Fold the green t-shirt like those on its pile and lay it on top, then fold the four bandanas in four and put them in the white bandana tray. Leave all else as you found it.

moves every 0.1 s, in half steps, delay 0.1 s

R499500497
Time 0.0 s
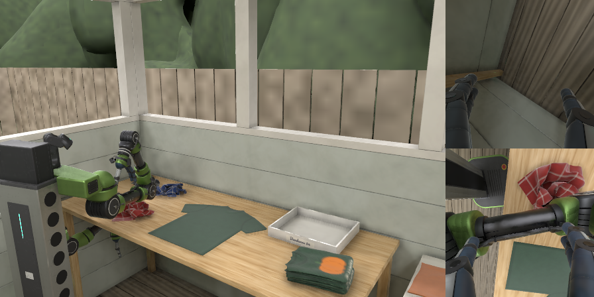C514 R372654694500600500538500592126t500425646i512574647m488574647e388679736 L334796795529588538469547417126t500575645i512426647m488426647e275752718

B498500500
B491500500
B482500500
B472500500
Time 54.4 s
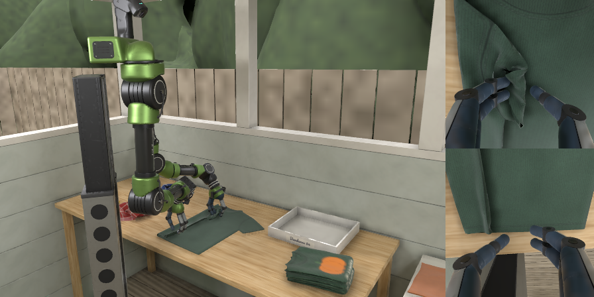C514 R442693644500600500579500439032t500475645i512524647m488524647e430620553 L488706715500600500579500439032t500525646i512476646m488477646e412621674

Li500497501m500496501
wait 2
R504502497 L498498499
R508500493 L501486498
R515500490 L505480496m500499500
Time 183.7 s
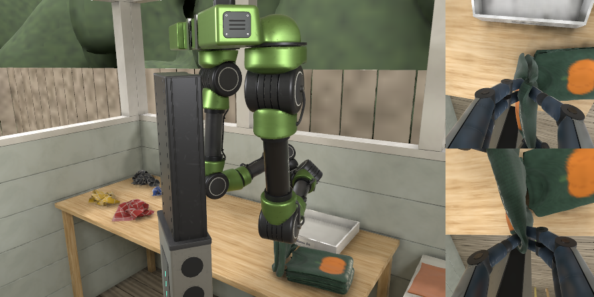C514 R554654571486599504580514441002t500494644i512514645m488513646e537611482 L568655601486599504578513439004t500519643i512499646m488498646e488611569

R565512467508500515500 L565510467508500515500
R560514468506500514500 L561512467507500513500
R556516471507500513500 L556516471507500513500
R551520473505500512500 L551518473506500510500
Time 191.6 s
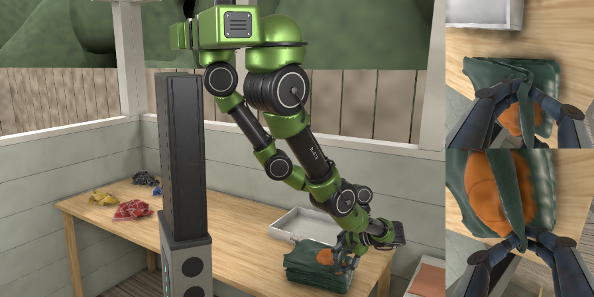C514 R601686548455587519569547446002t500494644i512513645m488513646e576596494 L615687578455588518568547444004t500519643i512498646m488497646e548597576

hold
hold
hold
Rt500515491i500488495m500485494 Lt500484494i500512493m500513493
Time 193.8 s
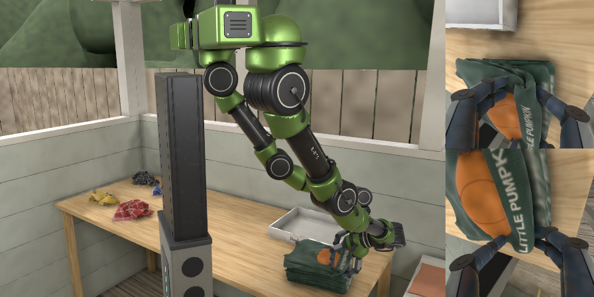C514 R602688547458589518571544445040t500471645i512528646m488528647e576596494 L617689578459589517570543443040t500529645i512472647m488472647e548597576

R520494488492500485500 L519492490492500485500
R520492488491500482500 L522490489491500482500
R522488489491500479500 L522488489491500479500
R520482488490500476500 L520482488489500478500
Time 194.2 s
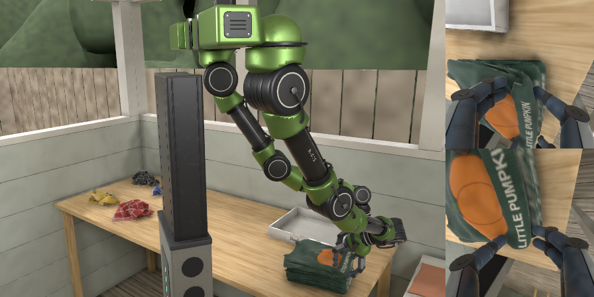C514 R605687546465593514574536444040t500471645i512528646m488528647e572599492 L620688576466593514573536441040t500529645i512472647m488472647e546598576

R519474490488500476500 L517474489488500476500
R515460490488500476500 L516458491486500475500
R511446492488500476500 L513446493487500473500
R505438496489500478500 L506438497490500476500
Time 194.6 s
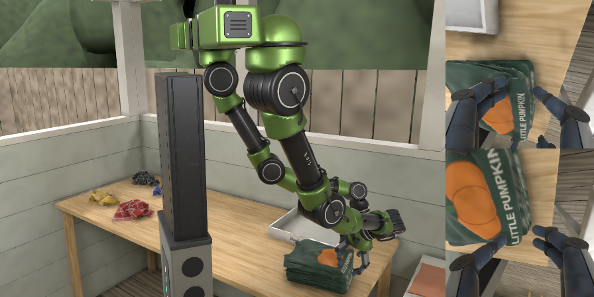C514 R609684544477597509578524442040t500471645i512528646m488528647e565603489 L623684574477597508576523439040t500529645i512472647m488472647e540602576

R496434500490500481500 L497436501490500481500
R486436504492500485500 L486436504492500485500
R477438508493500487500 L479438509493500487500
R473442513495500488500 L471442512496500491500
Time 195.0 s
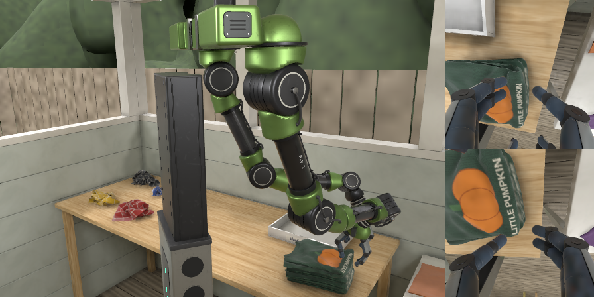C514 R609674543488599503580512441040t500471645i512528646m488528647e558606486 L624674574489599502578510438040t500529645i512472647m488472647e531605577

R467446514496500491500 L467446514496500491500
R465450515496500491500 L465450515497500494500
R465456515497500494500 L465456515497500494500
R474468511 L474468511
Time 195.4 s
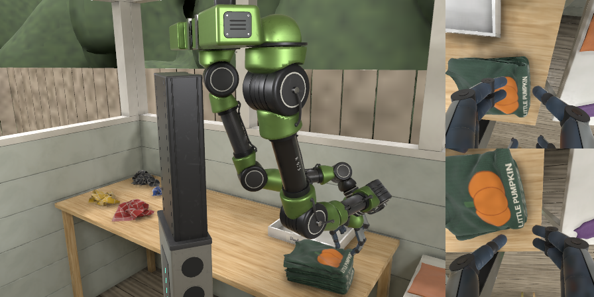C514 R605664546495600501580505441040t500471645i512528646m488528647e551608485 L619665576495600500579504438040t500529645i512472647m488472647e522608577

hold
hold
R497498501
hold
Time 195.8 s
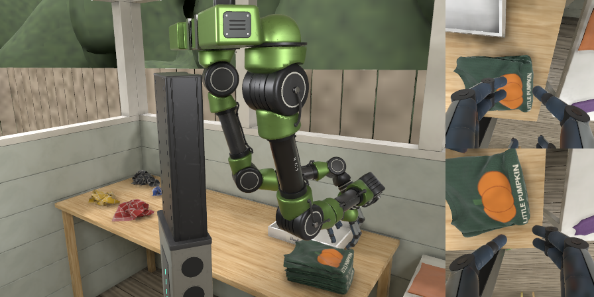C514 R602661547496600500581503441040t500471645i512528646m488528647e550608484 L617662577496600499579502438040t500529645i512472647m488472647e520609577

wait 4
R497500501
hold
hold
B500501501
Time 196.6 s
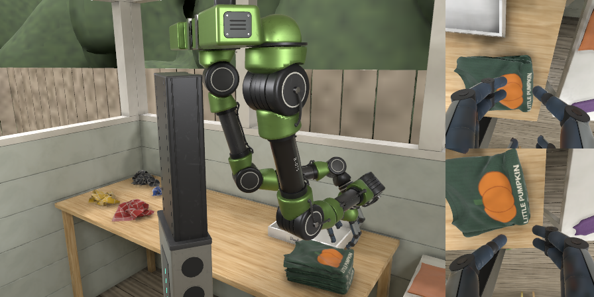C514 R602661547496600500581504441040t500471645i512528646m488528647e550608484 L617662577496600499579503438040t500529645i512472647m488472647e520609577

B499505502
B497511505
B495517508
B494523511
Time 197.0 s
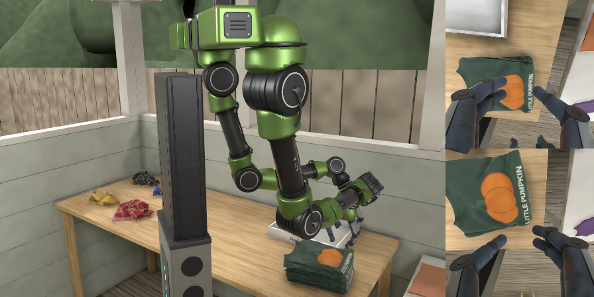C514 R601661549495600500581504441040t500471645i512528646m488528647e550608487 L616662579496600499579503439040t500529645i512472647m488472647e519609579

B493528513
B492533516
B490538518
B488544521
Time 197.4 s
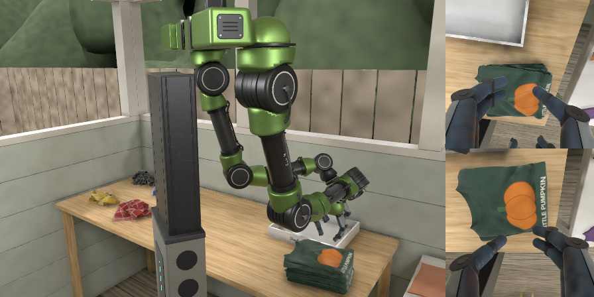C514 R593661563496600500583504444040t500471645i512528646m488528647e544608498 L607662594496600499581503442040t500529645i512472647m488472647e510609590

R496500500 B487548523
B486552525
B485556527
B483560529
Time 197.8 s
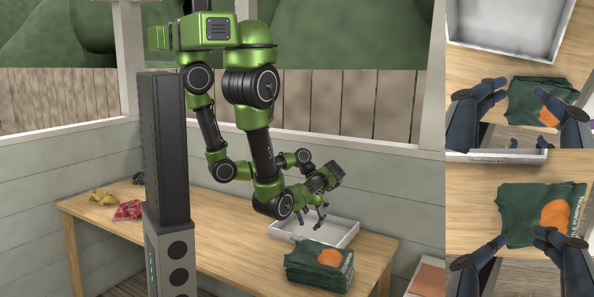C514 R577661590496600499587504451040t500471645i512528646m488528647e531608524 L588662621496600498585503448040t500529645i512472647m488472647e489609613

L497500501 B483563530
B482565531
B481567533
B480569534
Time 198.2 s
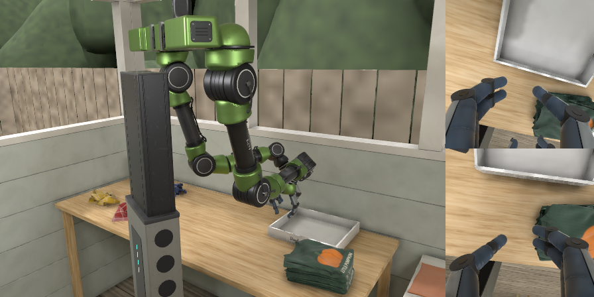C514 R555661619496600499591503459040t500471645i512528646m488528647e515608551 L563662652496600498590503456040t500529645i512472647m488472647e465609635

B481571534
B480572534
B480572535
B479572535
